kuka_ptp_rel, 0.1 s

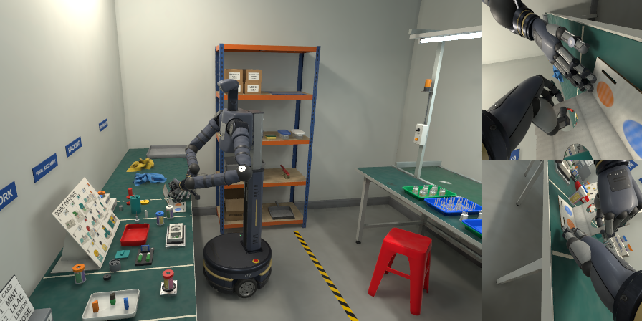R joints 44 8 -93 92 8 -53 42, 411 149 776, 21 1 -98, 54 83 12, 29, tips 55 104 74, 27 143 97, 4 153 102, -18 145 97, -39 121 88. L joints 10 56 -33 99 120 -33 -142, 515 223 865, 80 -26 -54, 26 96 -8, 6, tips 18 -31 107, 19 -58 110, 6 -45 63, -10 -43 56, -22 -42 51. Torso joints 741. Base. Camera 630 2073 1620, -28 -92 -29, -96 29 2

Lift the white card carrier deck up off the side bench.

R: GRIP(14.7)
L: GRIP(0.0)
L: SET_thumb({thumb_x 0.0, thumb_y 2.0, thumb_z 1.0})
L: SET_index({index_x -1.0, index_y -8.0, index_z 6.0})
